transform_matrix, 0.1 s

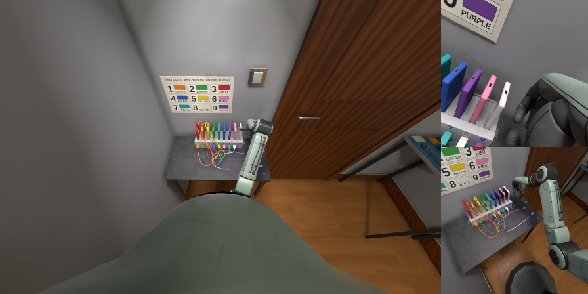R 690 -148 938, 6 13 -99, 99 -16 4, 5, tips 23 39 128, 24 74 130, 8 53 89, -13 48 80. Base. Camera 102 1 1644, 58 1 -82, 2 -100 0
matrix: 0.151 0.987 0.057 0.690 0.978 -0.157 0.134 -0.148 0.141 0.036 -0.989 0.938; gripper: 0.005; thumb: 0.023 0.039 0.128; index: 0.024 0.074 0.130; middle: 0.008 0.053 0.089; ring: -0.013 0.048 0.080
base: 0.000 0.000 0.000

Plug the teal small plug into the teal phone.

matrix: 0.186 0.981 0.045 0.688 0.982 -0.186 -0.007 -0.192 0.001 0.046 -0.999 0.914; thumb: 0.023 0.040 0.128; ring: -0.013 0.048 0.079
